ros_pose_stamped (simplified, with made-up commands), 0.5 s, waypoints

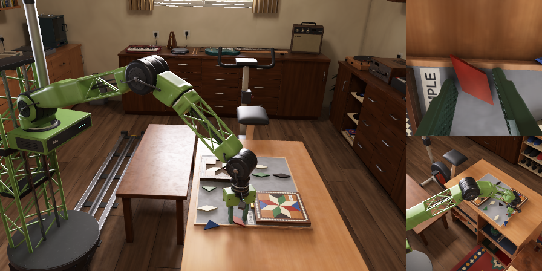R 1075 -190 14, 0 0 -100, -84 -54 0, 44. Base. Camera 1243 -1199 831, -27 87 -42, 95 30 2
pose: {position: {x: 1.0752, y: -0.1897, z: 0.0145}, orientation: {x: 0.876, y: -0.482, z: -0.001, w: 0.002}}
gripper: {position: 0.0440}
base: {forward: 0.0000, left: 0.0000, turn_left: 0.000}

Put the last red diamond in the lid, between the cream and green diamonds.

pose: {position: {x: 1.0751, y: -0.1897, z: 0.0152}, orientation: {x: 0.876, y: -0.481, z: 0.000, w: 0.002}}
gripper: {position: 0.0270}
base: {forward: -0.0002, left: 0.0005, turn_left: 0.000}
